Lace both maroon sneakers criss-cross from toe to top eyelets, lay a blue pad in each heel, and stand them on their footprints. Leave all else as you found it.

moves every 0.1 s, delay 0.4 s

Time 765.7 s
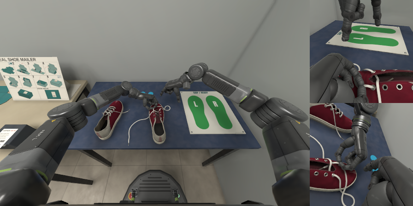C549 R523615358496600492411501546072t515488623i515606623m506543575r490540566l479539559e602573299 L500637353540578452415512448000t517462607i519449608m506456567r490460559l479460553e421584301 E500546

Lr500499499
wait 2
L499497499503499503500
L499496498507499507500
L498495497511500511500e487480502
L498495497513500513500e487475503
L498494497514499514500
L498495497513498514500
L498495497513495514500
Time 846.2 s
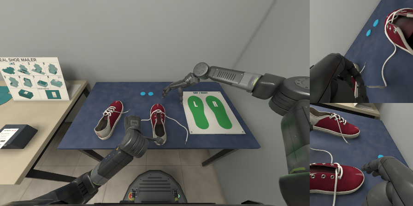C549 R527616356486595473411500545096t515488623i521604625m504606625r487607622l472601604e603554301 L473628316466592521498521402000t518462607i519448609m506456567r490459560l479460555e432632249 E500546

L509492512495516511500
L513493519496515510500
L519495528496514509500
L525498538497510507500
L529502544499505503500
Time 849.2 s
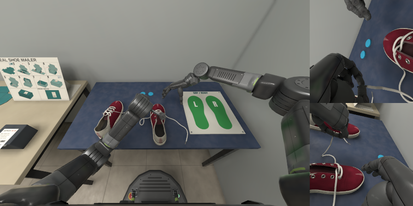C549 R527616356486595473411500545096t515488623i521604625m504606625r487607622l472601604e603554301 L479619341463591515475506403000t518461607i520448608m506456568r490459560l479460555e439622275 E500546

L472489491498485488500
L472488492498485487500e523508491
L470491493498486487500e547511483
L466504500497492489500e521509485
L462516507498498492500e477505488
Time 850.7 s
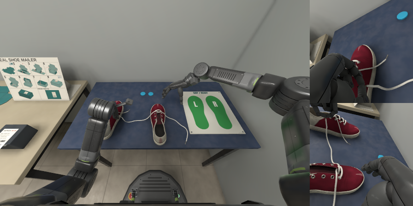C549 R527616356486595473411500545096t515488623i521604625m504606625r487607622l472601604e603554301 L448625330502600501544500410000t518461607i520448608m506456568r490459560l479460555e430629257 E500546

L512513477501480500500e541508474
L518516476502480499500e534505472
L525521474503481498500e524504469
L528525473505483497500e512503466
L521528475510488494500e495503457
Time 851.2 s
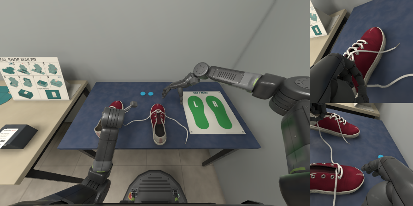C549 R527616356486595473411500545096t515488623i521604625m504606625r487607622l472601604e603554301 L450630321502600502573500431000t518461607i520448608m506456568r490459560l479460555e444634249 E500546

L510529479514494492500e478502451
L502527485515498491500e470499451
L500524487514500491500e473495455
L500518486510500494500
L500511485505500497500i500503498m500500501
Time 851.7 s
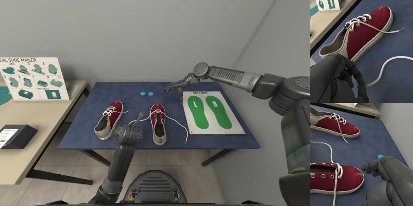C549 R527616356486595473411500545096t515488623i521604625m504606625r487607622l472601604e603554301 L462642309506599514589501454000t518461607i520448608m506456568r490459560l479460555e453636232 E500546

L500504490t499500499i499500499m500500502r500500501l500500501
R500499500 L500501495t499503499i498494499m500501505r500501503l501501503
Lt500506500i499491500m500500502r500501505
Lt500506500i499491500m500500502l500502503
Lm500500502l500500502
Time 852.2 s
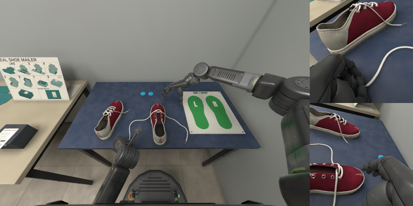C549 R527616356486595473411500545096t515488623i521604625m504606625r487607622l472601604e603554301 L463652303515594531589500455000t518462607i520448608m506456568r490459560l479460555e443634212 E500546

Lm500500502r500500501l500500502
Lm500500502
hold
hold
hold
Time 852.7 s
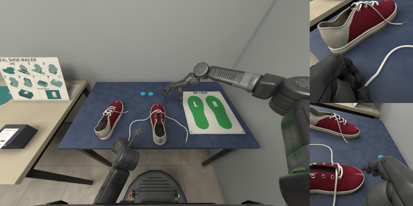C549 R527616356486595473411500545096t515488623i521604625m504606625r487607622l472601604e603554301 L463652303515594530589500455005t518468606i518438608m507457573r490460566l479461559e442633211 E500546

hold
L500500501
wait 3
L499484501500502500500
L499471502500505500500
L498470507500511500500
L498480510500517500500e481502517
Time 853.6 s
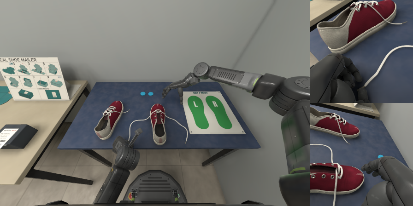C549 R527616356486595473411500545096t515488623i521604625m504606625r487607622l472601604e603554301 L463652303515594530589500455006t518468606i518438608m507457574r490460566l479461560e443634211 E500546

L498485513500520500500e469500520
L498486513500521499500e465498521
L498487513500521499500e468496520
L499487512500521500500e471495518
L499487512500521500500e474494519
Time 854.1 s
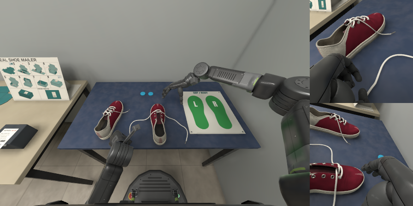C549 R527615356486595473411500545096t515488623i521604625m504606625r487607622l472601604e603554301 L463641306520594527580500440006t518468606i518438608m507457574r490460566l479461560e440634216 E500546

L499487513500521500500e474493519
L499487513500521499500e474492520
L499487513500521499500
L499487512500521499500
L499487512500520500500
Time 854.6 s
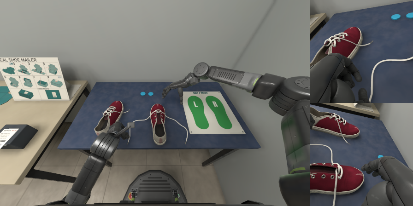C549 R527616356486595473411500545096t515488623i521604625m504606625r487607622l472601604e603554301 L463635312529594518553500415006t518468606i518438608m507457574r490460566l479461560e425633226 E500546

L500488511500518500500
L500490509500516500500
L500493506500512499500
L500495504501507499500
hold
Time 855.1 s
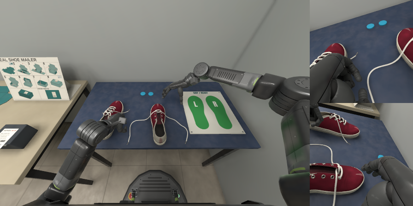C549 R527616356486595473411500545096t515488623i521604625m504606625r487607622l472601604e603554301 L462629318533594507520500402006t518468606i518438608m507457574r490460566l479461560e413628236 E500546

L500498500500501500500
hold
hold
hold
hold
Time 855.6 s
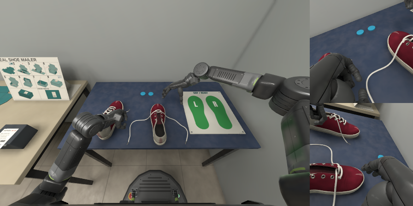C549 R527616356486595473411500545096t515488623i521604625m504606625r487607622l472601604e603554301 L463627321535594502505500400006t518468606i518438608m507457574r490460566l479461560e408625241 E500546

hold
L501499498
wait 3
L500501498500503500500
L500502498500507500500
L499503498500511499500
L500504498500514499500
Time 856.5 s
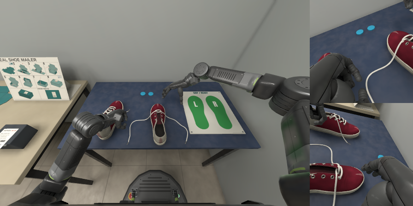C549 R527616356486595473411500545096t515488623i521604625m504606625r487607622l472601604e603554301 L463627320534594501505500400006t518468606i518438608m507457574r490460566l479461560e408625242 E500546

L500506497499517499500
L500507496499519499500
L500507496499520499500
L501507496499520499500
L501507496499520499500
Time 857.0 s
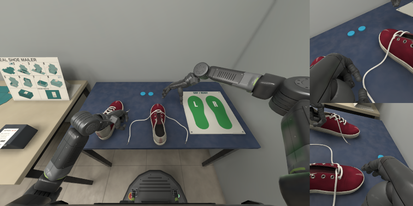C549 R527616356486595473411500545096t515488623i521604625m504606625r487607622l472601604e603554301 L463629320535594495489499401006t518468606i518438608m507457574r490460566l479461560e405623241 E500546

L501507496499520499500
L501507496499520499500
L501507496499520499500
L501507496499520499500
L501507496500520499500
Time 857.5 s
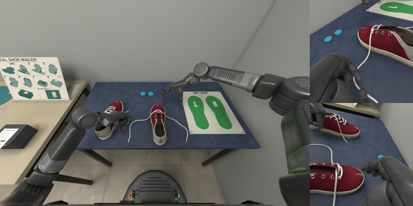C549 R527616356486595473411500545096t515488623i521604625m504606625r487607622l472601604e604554301 L463633317532593482455498411006t518468606i518438608m507457574r490460566l479461560e398618243 E500546

L501507495500520499500
L501508495499520499500
L501507496499520499500
L502507496499520499500
L502507496499520499500
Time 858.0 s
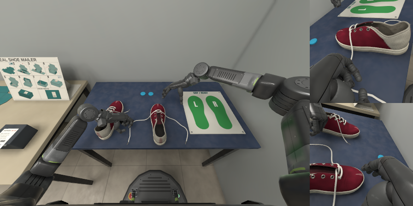C549 R527616356486595473411500545096t515488623i521604625m504606625r487607622l472601604e604554301 L463637315525592470427498431006t518468606i518438608m507457574r490460566l479461560e397615249 E500546

L502507495499520499500
L502507495499520500500
L502507495499519500500
L502507495499520499500
L501507495499520499500
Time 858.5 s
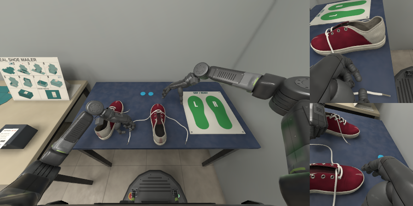C549 R527616356486595473411500545096t515488623i521604625m504606625r487607622l472601604e604554301 L464641313515591461408498461006t518468606i518438608m507457574r490460566l479461560e399614256 E500546

L501506496499519499500
L501505496500516499500
L501504497500512500500
L501502497500507500500
L501501498500505500500e499495507
